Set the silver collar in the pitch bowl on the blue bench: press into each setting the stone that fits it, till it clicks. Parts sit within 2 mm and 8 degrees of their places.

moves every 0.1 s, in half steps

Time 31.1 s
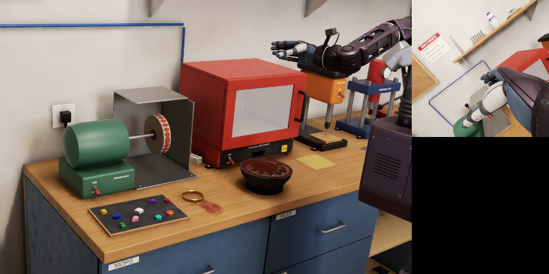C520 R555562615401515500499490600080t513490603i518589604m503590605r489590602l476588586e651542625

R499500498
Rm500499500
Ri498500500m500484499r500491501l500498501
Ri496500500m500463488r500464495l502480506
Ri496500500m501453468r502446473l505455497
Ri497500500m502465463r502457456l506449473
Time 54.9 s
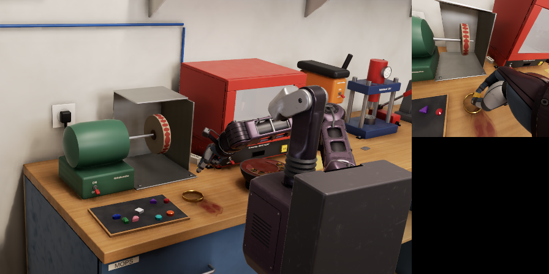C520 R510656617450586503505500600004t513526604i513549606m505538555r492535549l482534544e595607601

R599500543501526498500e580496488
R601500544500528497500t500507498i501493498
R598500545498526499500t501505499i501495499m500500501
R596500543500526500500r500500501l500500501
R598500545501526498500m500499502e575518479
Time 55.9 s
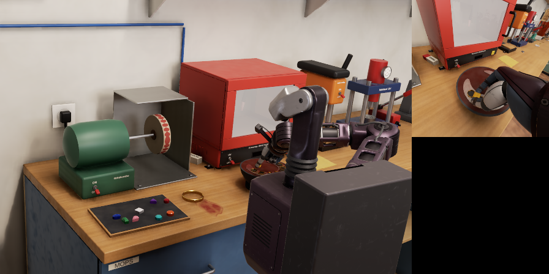C520 R557659639454586521542500591004t513526605i513550606m505537557r492534551l482534545e631615591

R519516508501504498500
R506512502
R502508501
R498504499
hold
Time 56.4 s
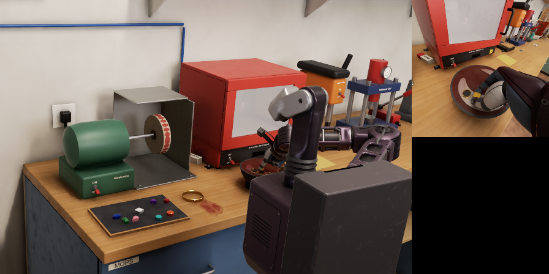C520 R558661640455587522543500590004t513526605i513550606m505537557r492534551l482534545e633617591

hold
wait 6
R498500499500498500500
R501502498500496500500
R503504500500494500500t500506498
R503506500500494500500
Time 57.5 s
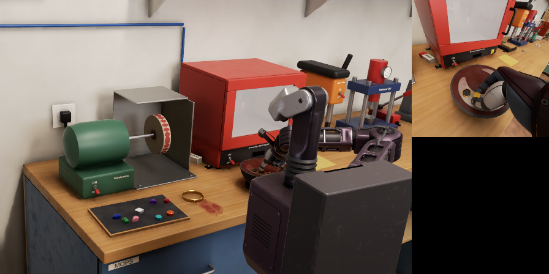C520 R559662640454587520540500592004t513527604i513550606m505537557r492534551l482534545e634618590

R501510498
R498514499
R496510499
hold
R499500502
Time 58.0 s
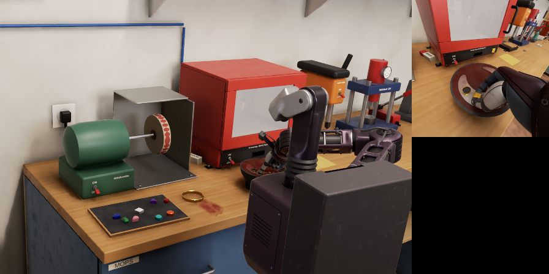C520 R559664640454587520539500592004t513526604i513549606m505537557r492534551l482534545e634619590

R502500501
R503500500i501494498
R503502497t501508498
R499500494i500493498m500501499r499501499
R495500493t500506499i500496499
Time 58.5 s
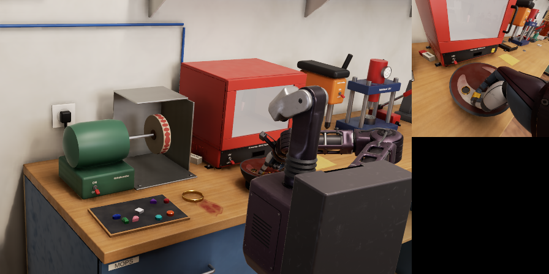C520 R559664640454587520539500592004t514526604i513549606m505537556r492535550l482534545e635619590

R494500498t500507498i501495498
R497502500i501493498
Rt500508498i501492497
Rt500506499i501495499
Ri501494499m500499501
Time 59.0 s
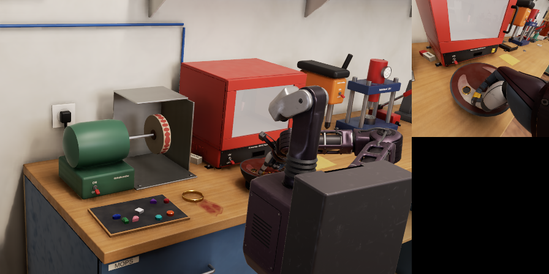C520 R559664640454587520539500592004t513526604i513549606m505537556r491535550l482534545e634619590

Rt500507498i501493498
Rt500508498m500499500
Rt500504499i500496499m500500499
R498500499t500500501i500501500
R498498499498500496500t500498500i500503500m500501500
R497496500496500492500t500496500i500504500
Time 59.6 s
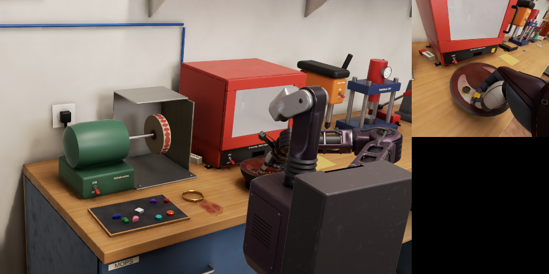C520 R559664640456588519539500592007t513525605i513551606m506537556r491535550l482534545e634619590

R496490499496500486500i500504500
R496482499497502479500i500504500
R496478499497504472500t500501500m500499503r500500502l500500501e460460514
R494480501497504469500t500502500e451448512
R496484505497504466500i499500500m500500504l500500501e448446509
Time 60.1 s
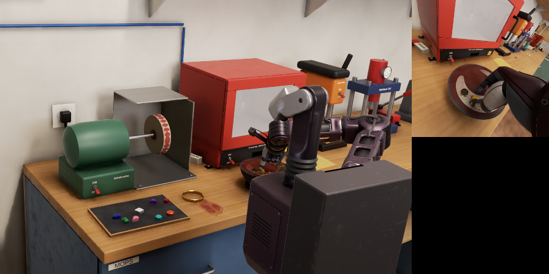C520 R559660641476596517541494591010t513523605i513555606m506536559r491535551l481534546e626611593

R498490512497502466500m500499503r500500502l500500501e445448507
R501494514498502467500m500500502l500500501e448452504
R501500514499502473500m500500502l500500501e452462502
R501506508499502479500r500500502l500500501e463476503
R500512503
